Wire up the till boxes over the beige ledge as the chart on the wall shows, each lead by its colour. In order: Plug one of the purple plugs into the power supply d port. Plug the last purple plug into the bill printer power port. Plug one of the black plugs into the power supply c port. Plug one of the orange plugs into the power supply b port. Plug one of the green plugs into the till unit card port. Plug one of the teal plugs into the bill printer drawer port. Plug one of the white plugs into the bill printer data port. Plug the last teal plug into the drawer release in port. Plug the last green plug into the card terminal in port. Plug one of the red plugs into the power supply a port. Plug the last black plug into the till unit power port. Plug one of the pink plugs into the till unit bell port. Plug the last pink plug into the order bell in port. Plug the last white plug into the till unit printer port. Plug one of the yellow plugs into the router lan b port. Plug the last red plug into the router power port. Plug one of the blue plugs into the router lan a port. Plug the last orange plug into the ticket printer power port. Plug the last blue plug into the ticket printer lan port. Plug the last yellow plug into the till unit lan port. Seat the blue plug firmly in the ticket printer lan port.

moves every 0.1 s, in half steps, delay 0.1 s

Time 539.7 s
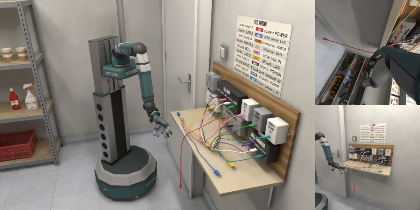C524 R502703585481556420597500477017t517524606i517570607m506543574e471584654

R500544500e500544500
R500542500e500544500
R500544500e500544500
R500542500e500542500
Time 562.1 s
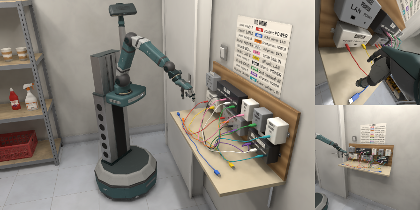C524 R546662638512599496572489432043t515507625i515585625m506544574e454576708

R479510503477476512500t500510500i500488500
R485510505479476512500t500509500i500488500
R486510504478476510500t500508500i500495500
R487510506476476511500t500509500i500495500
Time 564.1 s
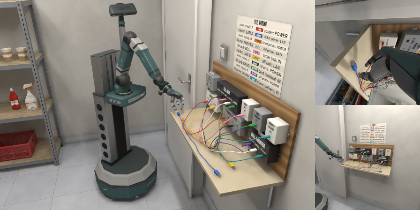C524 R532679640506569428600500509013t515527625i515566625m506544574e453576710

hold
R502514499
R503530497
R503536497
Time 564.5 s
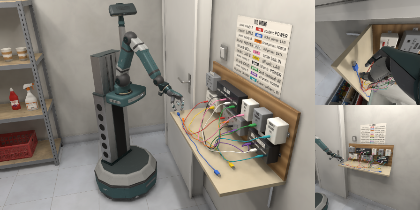C524 R532681640506569428600500509013t515527625i515566625m506544574e454576709

R502530499
R500524500
R500518500
R500510500
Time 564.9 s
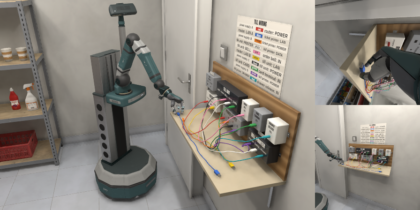C524 R532688639506570428600500509013t515527625i515566625m506544574e458578705

R500504500
hold
Rt501500500
Rt501505500i500497500
Rt501507500i500495500
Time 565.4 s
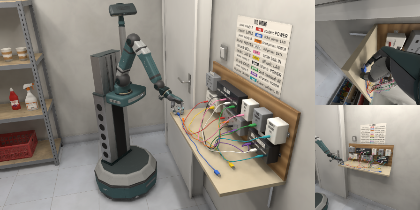C524 R532688639506569428600500509013t514527625i515566625m506544574e459579705

hold
Rt501506500i501494500
Rt501506500i501494500
Rt500502499i500498499
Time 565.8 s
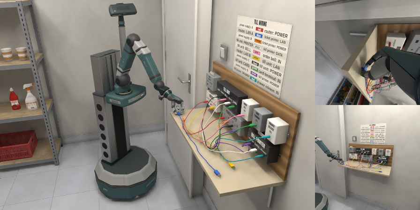C524 R532688639506569428600500509005t515533625i515562626m506544574e459579705

Rt501505498i501495498m500500499
R500502500m500500497
Rt501506499i501494499
Rm500500497
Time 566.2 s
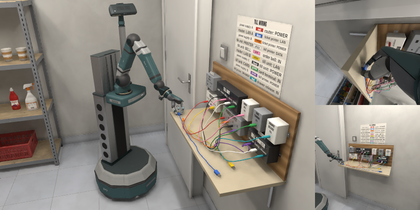C524 R532688639506569428600500509004t515534624i515562626m506544572e459579705

hold
R501500497511506500500m500500497
R503500497524514500500
R502498495531518501500
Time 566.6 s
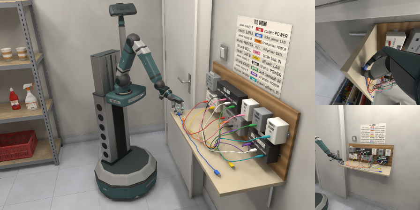C524 R532688639504573432600499505003t514534625i515561626m506544569e459579705

R500500496531520501500
R500500496530522498500
R499500494527524497500
R499502494527524497500
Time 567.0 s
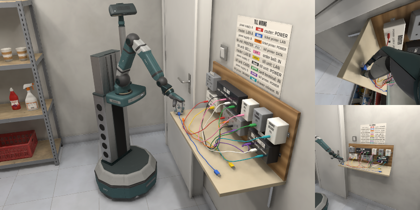C524 R532688639495587452599499487003t514534625i515562626m506544568e458578705

R499502494527526497500
R499502494526528495500
R499502494524528494500
R499504494523528492500
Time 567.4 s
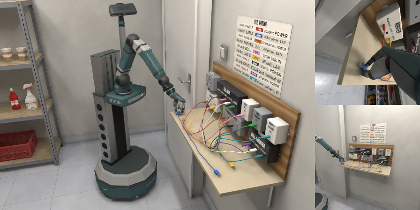C524 R533688639491595471595500468003t514534625i515561626m506544568e458579703

R499504494523528492500
R497504493520530491500
R497504493519530489500
R496504495519530489500
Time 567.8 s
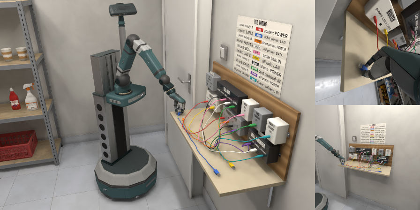C524 R533688638492599485587499451003t514534625i516561626m506544568e459579702

R496504495517530488500
R496504495517530488500
R496504495516530486500
R496504495515530485500
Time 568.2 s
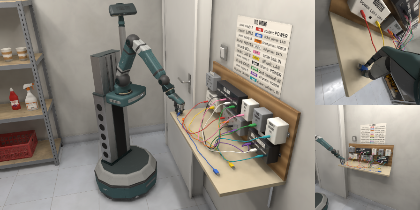C524 R532688638500600499574500433003t514534625i516561626m506544568e458579702

R494504496515530485500
R494504496515530485500
R497504497514530483500t504505498
R495504498512530482500
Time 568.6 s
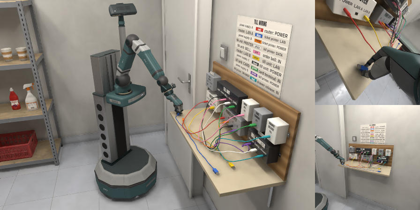C524 R532688638512599509558500418003t513534625i516561626m506544568e458579701

R495504498511530480500
R496504500510528478500
R494504501510528478500
R494506501509528476500
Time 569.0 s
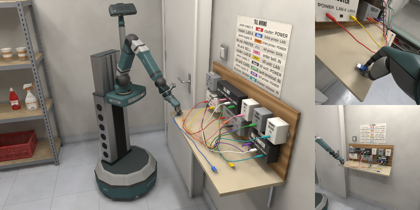C524 R532688638529595512539500408004t516534624i516561626m506544568e457579702

R494506501509526476500
R494506501508526474500
R494506501508524473500
R494506501505522472500
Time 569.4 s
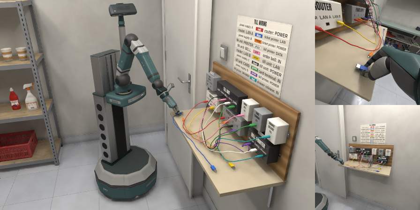C524 R532688638548587510520500402004t516534624i516561626m506544568e456578702

R494508501505522472500t500505499
R496508502504520470500
R496508502503518468500
R496508502501518467500
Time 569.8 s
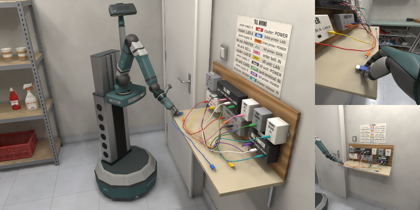C524 R531688638567574503505500400004t516534624i516561626m506544568e456579701

R496508502501516467500
R496508502499510478500
hold
hold
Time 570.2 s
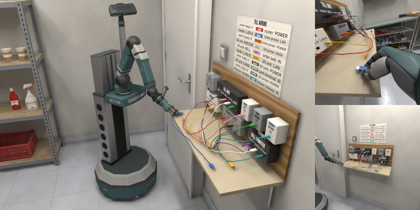C524 R531688638580560497496500400004t516534624i516561626m506544568e459581698

hold
hold
hold
hold
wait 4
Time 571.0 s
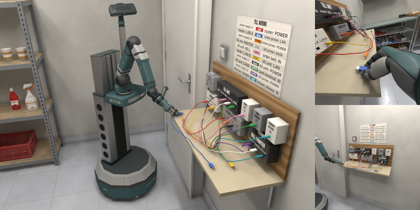C524 R531688638580560497496500400004t516534625i516561626m506544568e460581698

hold
Rt498505499i500494498
hold
hold
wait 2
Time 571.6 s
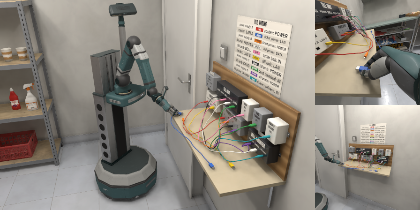C524 R531688638580560497496500400004t516534625i515561626m506544568e460581698

hold
hold
R500504500500500500500
hold
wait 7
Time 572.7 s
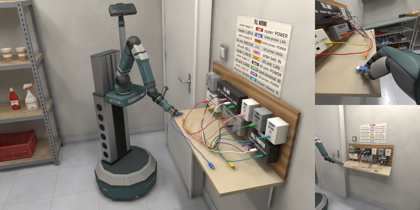C524 R531688638580560497496500400004t516534625i515561626m506544568e460581698

hold
hold
hold
hold
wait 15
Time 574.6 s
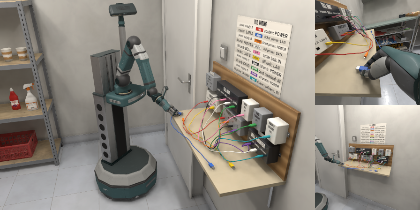C524 R531688638580560497496500400004t516534625i515561626m506544568e460581698

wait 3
Rt497508498i501492498
Rt498515495i503485495
Rt499522491i504478491m500500498
R500500500t499525490i504476490m500500497
R501486497
R503466497501500502500t500523491m500500497
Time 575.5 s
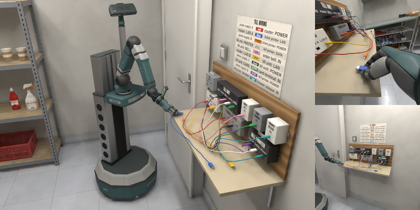C524 R531688638580560497496500400002t516536624i517560626m506544567e460581698

R514442496506500504500t504520493i500479491
R525426493511500506500t509512497i498487495m500501498
R543420483514498507500t511510498i499490497
R558422472513498510500t510514496i502489496
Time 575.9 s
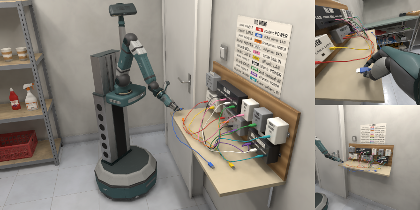C524 R535675637578563501496506400003t511534624i516559625m506545563e452576706

R569432467513498510500t505514496
R578446468513498510500t502516495i502486495
R586476471513496510500t501518494i502483494
R590506475513494510500t502520492i503481492
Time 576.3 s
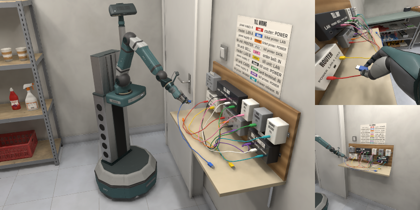C524 R548663632574567508498515401003t516534625i516560626m506545563e454577706

R584534487513496510500t502522491i503479491
R571546497512496508500t502524490i504476490
R556532503506496504500i504477490
R544512507503496501500
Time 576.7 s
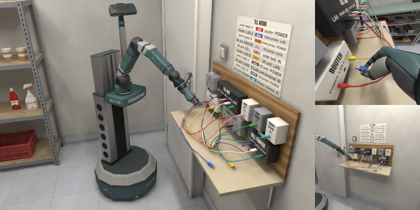C524 R565668629568571517500524403002t515535624i516560625m506545563e467585698

R527502506500496500500t504520492i498479491
Rt509512497i493487495m500500499
Rt513509498i495490496
Ri502490497
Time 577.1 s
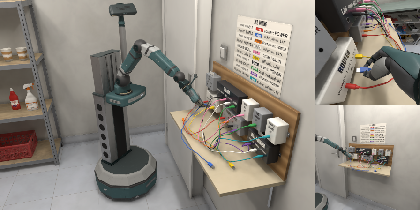C524 R572670630567571520502525403002t510535624i516559625m506545563e471588696

Rt504513496
Rt500513496
hold
Rt498512496
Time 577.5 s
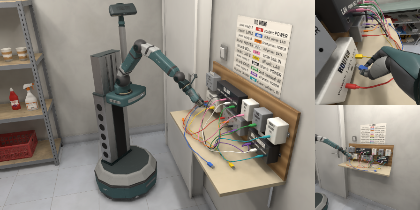C524 R572670630567571520502525403003t519535625i516560626m506545562e471587696

hold
hold
hold
hold
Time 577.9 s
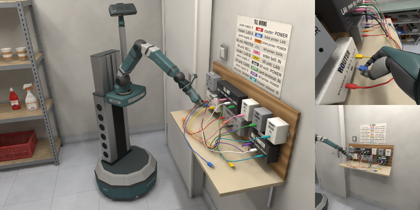C524 R572670630567571520502525403003t516535624i516561626m506545562e471587696

hold
hold
hold
hold
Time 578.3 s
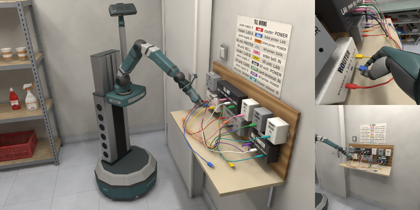C524 R572670630567571520502525403003t516535624i516561626m506545562e471587696

hold
hold
hold
hold
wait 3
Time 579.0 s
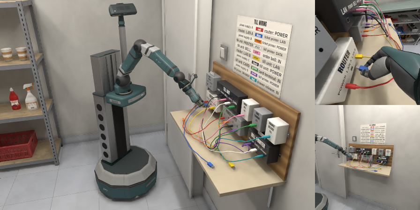C524 R572670630567571520502525403003t516535624i516561626m506545562e471587696

hold
Rt501511497i502488496
hold
hold
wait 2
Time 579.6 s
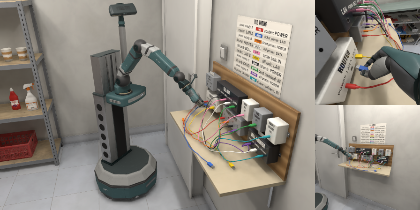C524 R572670630567571520502525403003t516534625i516560626m506545562e471587696

hold
hold
hold
hold
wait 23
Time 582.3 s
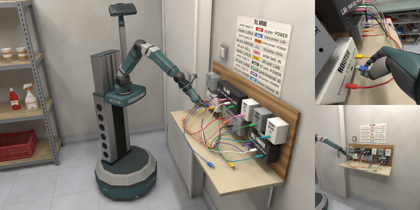C524 R572670630567571520502525403003t516534625i516560626m506545562e471587696

hold
hold
hold
hold
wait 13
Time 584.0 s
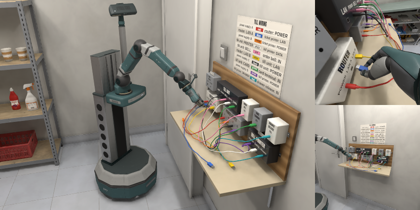C524 R572670630567571520502525403003t516534625i517560626m506545562e471587696

hold
hold
hold
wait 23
R500500500491494500500
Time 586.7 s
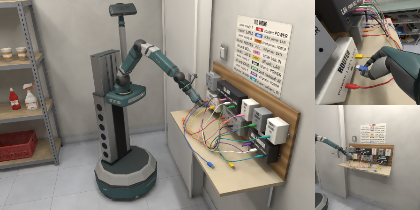C524 R572670630567571520502525403003t516534625i517560626m506545562e471587696

R502500499484488498500
R502502499479486498500
R502502499479486498500t501511497i501489497
R503502501479486498500i501490497
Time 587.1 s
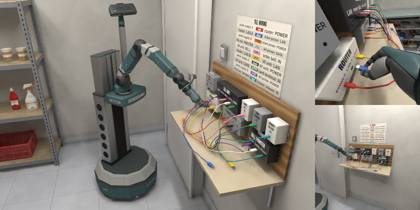C524 R572670630566573517510513401003t516534625i516560626m506545562e471587696

R503500501478486499500
R503502501478486499500t500510497
R503502501479488498500
R507502501487492499500
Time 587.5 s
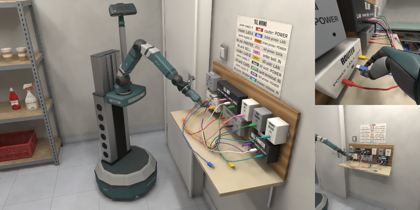C524 R572671630566574512519499402003t516534625i516560626m506545562e471587696

R510500502493494499500
R507500501
hold
R500500500500500500500
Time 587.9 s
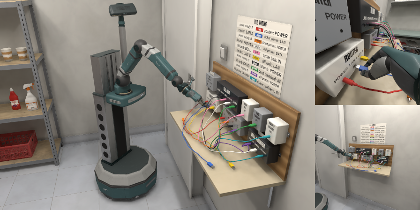C524 R574671630566575510524492403003t515534625i516560626m506545562e471588696

hold
hold
hold
hold
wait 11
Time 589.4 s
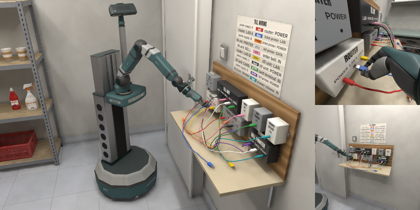C524 R574671630566575510524492403003t515534625i516560626m506545562e472588696

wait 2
R500498500511504504500
R503498501519506509500t502509497
R504498500514504507500
R504500500i501490497
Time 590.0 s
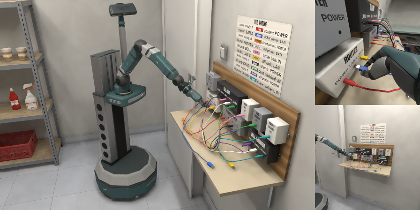C524 R574671630564576513521499402003t515534625i516560626m506545562e472588696

R505500502t501509498
R507500501
R507500501
R507500501
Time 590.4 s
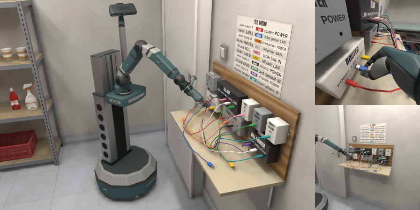C524 R575671630563576515521502402004t516534625i516560626m506545562e472588696

R505498502499500498500
R505496502t502510497m500500501
R505496502500502496500t503512496i502489496
R505498502t502514496i502487496
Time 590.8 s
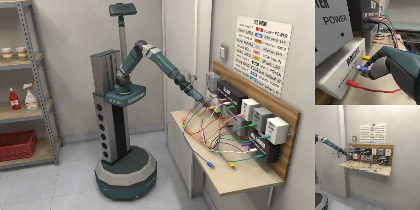C524 R576670630563576515521501402004t515534625i516560626m506545562e473589696

R504498505500502496500t502515495i502485494
R506496504500502496500t503516495i503483494
Rt504518494i503482493
hold
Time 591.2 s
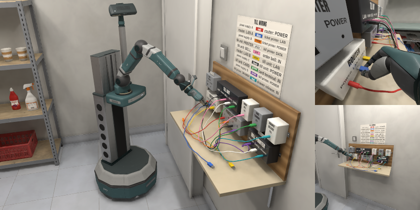C524 R577670631566574514520501402003t514535625i516560626m507545563e473588696

hold
R503500503501500497500
R508500503t505527489i505473488
R509500505503502497500t507538481i508464480
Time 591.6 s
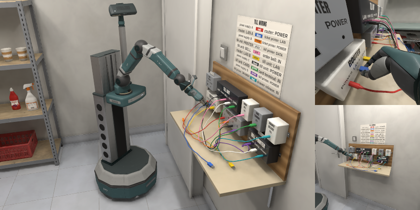C524 R577670631567573514519501402003t514535625i516560625m507545563e473588696

R511500504t507538480i508463479
R511500504504502498500
R512502503504502498500i508463478
R513502505503502497500
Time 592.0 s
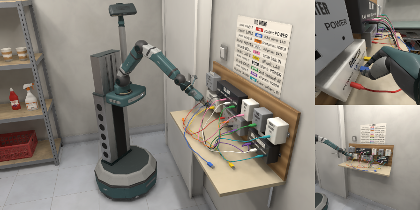C524 R578670631568572515518503402001t513536624i516560625m507545563e473589696

R514500507503502497500
R516502506503502497500
R518502505
R516502506501500497500
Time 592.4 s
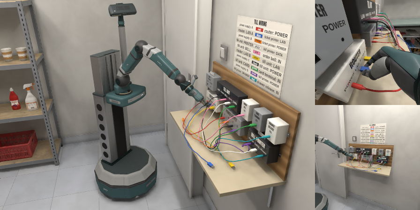C524 R578670631569570515516506401001t512537624i516560625m507545563e474589696

Rt508537480i508463479
R516502506
hold
R516502506
hold
R518502507501500497500
